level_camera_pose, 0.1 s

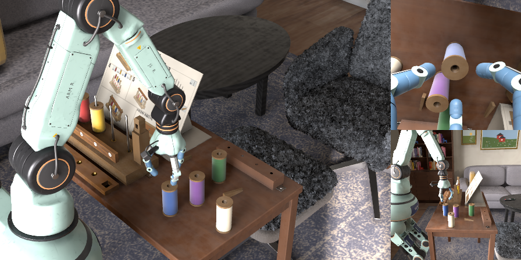R -77 1082 1322, -1 100 1, -40 -1 92, 58, tips 0 -37 147, 32 19 146, -32 19 146. Base. Camera 1229, 0 58 82, 100 0 0
R481771580499600501460499592058t500500500i500500500m500500500 B500500500

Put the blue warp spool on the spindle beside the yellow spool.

R481773580500600500460500592058m499500500
